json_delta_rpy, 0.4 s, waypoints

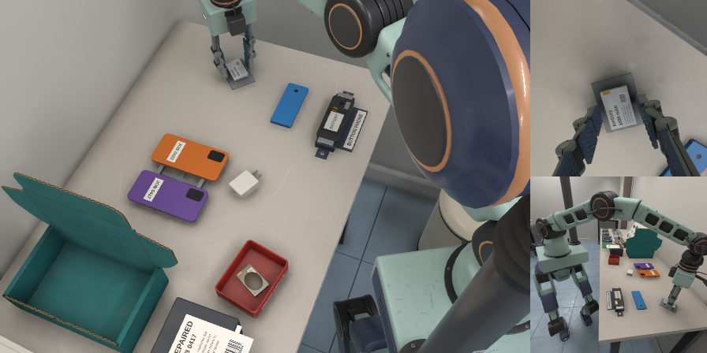R 616 343 37, 1 0 -100, 30 -95 0, 48. Base. Camera -219 337 917, 52 -2 -85, -12 -99 -5

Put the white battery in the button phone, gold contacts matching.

{"arm": {"position": {"x": 0.3, "y": 0.2, "z": -0.4}, "grip": 0.20}}
